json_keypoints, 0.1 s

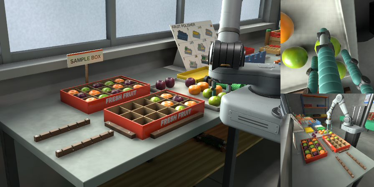R 337 -174 36, 0 1 -100, -89 -46 0, 62. Base. Camera -337 1021 497, 66 -67 -33, -71 -71 1
{"arm": {"points": [336.9, -175.2, 155.8, 372.8, -155.4, 35.8, 300.5, -193.2, 35.7]}, "base": [0.0, 0.0, 0.000]}

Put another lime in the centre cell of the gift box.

{"arm": {"points": [337.3, -175.7, 156.2, 366.6, -159.7, 36.3, 307.4, -190.0, 36.2]}}
